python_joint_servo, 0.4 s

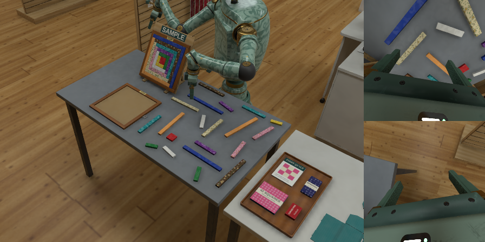R joints 61 -5 56 100 96 129 91, 492 -516 155, 33 -19 -93, -43 -90 3, 110. L joints 92 75 -90 124 119 -105 63, 382 341 156, 0 0 -100, 32 95 0, 110. Torso joints 334. Base. Camera 754 1830 1313, -15 -73 -67, -98 20 0
right.servo_j([1.057, -0.093, 0.979, 1.741, 1.669, 2.250, 1.592])
right.gripper.move(0.110)
left.servo_j([1.611, 1.317, -1.577, 2.164, 2.082, -1.833, 1.099])
left.gripper.move(0.110)
torso.move(0.334)
base.move(0.000, 0.000, 0.000)

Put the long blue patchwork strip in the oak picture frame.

right.servo_j([1.055, -0.093, 0.979, 1.739, 1.671, 2.248, 1.595])
left.servo_j([1.603, 1.225, -1.641, 2.245, 2.185, -1.983, 1.148])
left.gripper.move(0.070)
base.move(0.000, 0.000, -0.001)
